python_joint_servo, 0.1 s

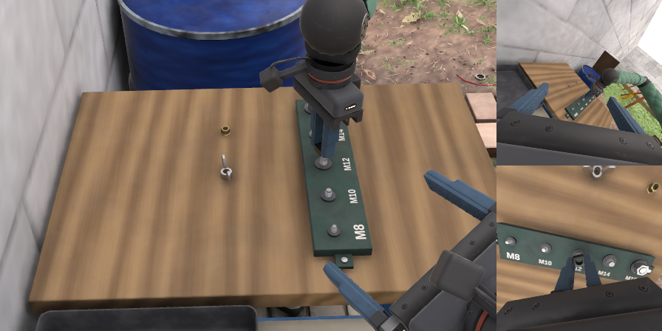R joints 113 64 -116 121 95 -81 -139, 649 -339 909, 1 0 -100, 23 -97 0, 18. L joints 48 29 -24 119 -94 64 11, 726 32 1135, 26 -94 -23, -86 -33 40, 110. Torso joints 559. Camera 932 389 1575, -16 -72 -68, -97 24 -1
right.servo_j([1.974, 1.124, -2.019, 2.115, 1.664, -1.407, -2.430])
right.gripper.move(0.018)
left.servo_j([0.846, 0.505, -0.419, 2.069, -1.639, 1.123, 0.199])
left.gripper.move(0.110)
torso.move(0.559)

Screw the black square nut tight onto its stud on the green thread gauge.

right.servo_j([1.968, 1.127, -2.015, 2.120, 1.660, -1.407, -2.478])
right.gripper.move(0.000)
left.servo_j([0.847, 0.505, -0.419, 2.069, -1.639, 1.123, 0.200])
